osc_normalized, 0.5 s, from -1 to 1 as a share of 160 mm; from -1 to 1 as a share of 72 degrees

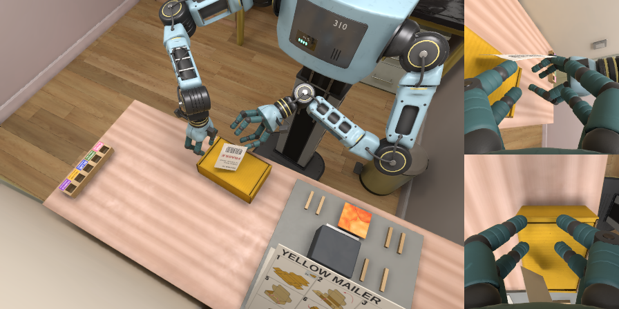R 477 -164 134, 3 0 -100, -100 -8 -3, 31, tips 18 -24 131, 19 24 131, -19 24 131, -19 -24 131. L 407 -56 208, 86 -39 -32, 11 -47 88, 52, tips 19 33 131, 19 -35 131, -19 -33 131, -19 33 131. Base. Camera 776 195 911, -38 -29 -88, -61 79 0

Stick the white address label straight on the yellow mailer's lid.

[0.000, 0.000, 0.000, 0.000, 0.000, 0.000, 0.44, 0.000, 0.000, 0.000, 0.000, 0.000, 0.000, 0.000, 0.000, 0.000, 0.000, 0.000, 0.000, 0.010, 0.025, -0.030, 0.159, -0.044, -0.209, 0.07, 0.000, 0.000, 0.000, 0.000, 0.000, 0.000, 0.000, 0.000, 0.000, 0.000, 0.000, 0.000, 0.000, 0.000, 0.000]
